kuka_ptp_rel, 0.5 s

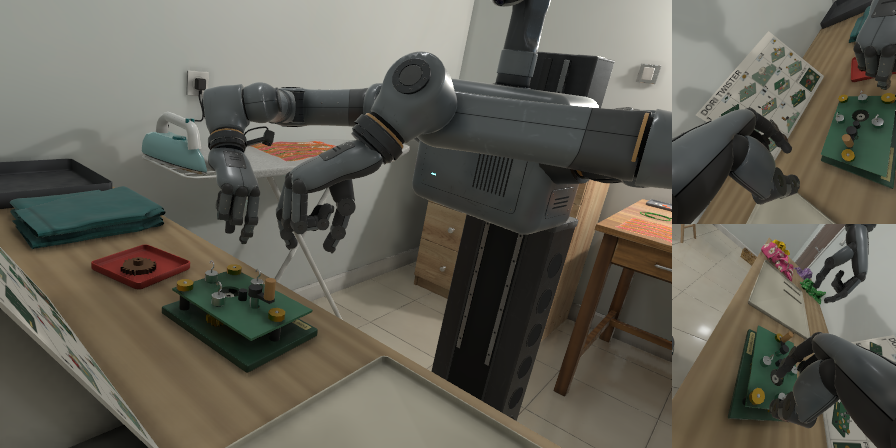R joints 33 77 -30 123 99 -60 -33, 509 -183 128, 10 1 -99, 23 97 3, 17, tips 15 23 123, 25 69 125, 6 44 67, -13 42 60. L joints 76 69 -68 127 66 -64 55, 547 64 207, 0 1 -100, -89 45 0, 17, tips 16 -23 123, 26 -70 125, 6 -43 75, -13 -40 67. Torso joints 596. Camera 917 500 426, -65 -69 -32, -75 65 13

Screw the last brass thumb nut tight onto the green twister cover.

R: PTP_REL {A1 -1.83, A2 7.43, A3 9.56, A4 0.56, A5 10.97, A6 -3.82, A7 -2.60}
R: GRIP(18.2)
R: SET_middle({middle_x 0.0, middle_y 0.3, middle_z 4.0})
R: SET_ring({ring_x 0.2, ring_y -1.2, ring_z 4.6})
L: PTP_REL {A1 -0.01, A2 -0.06, A3 -0.03, A4 -0.15, A5 0.04, A6 0.04, A7 -0.10}
L: GRIP(18.0)
